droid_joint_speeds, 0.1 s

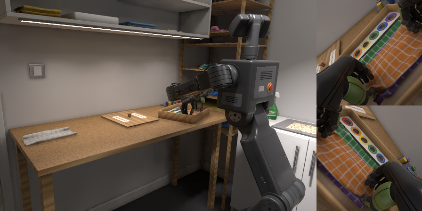R joints 32 38 -18 90 55 -75 -18, 549 -283 48, 1 -1 -100, 84 55 0, 21, tips 15 28 124, 21 65 125, 4 65 125, -12 63 121, -28 65 109. L joints 69 -1 -87 84 31 -90 89, 490 -106 49, 0 0 -100, -100 -8 0, 21, tips 15 -29 124, 21 -65 126, 4 -65 126, -13 -64 122, -28 -66 109. Torso joints 463. Base. Camera -554 1084 453, 74 -64 -22, -65 -76 3

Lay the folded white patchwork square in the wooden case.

[0.00, 0.00, 0.00, 0.00, 0.00, 0.00, 0.00, 0.80, 0.000, 0.000, 0.000, 0.000, 0.000, 0.000, 0.000, 0.000, 0.000, 0.000, 0.000, 0.000, 0.000, 0.000, 0.000, 0.00, 0.00, 0.00, 0.00, 0.00, 0.00, 0.00, 0.80, 0.000, 0.000, 0.000, 0.000, 0.000, 0.000, 0.000, 0.000, 0.000, 0.000, 0.000, 0.000, 0.000, 0.000, 0.000, 0.000, 0.000, 0.000, 0.00]
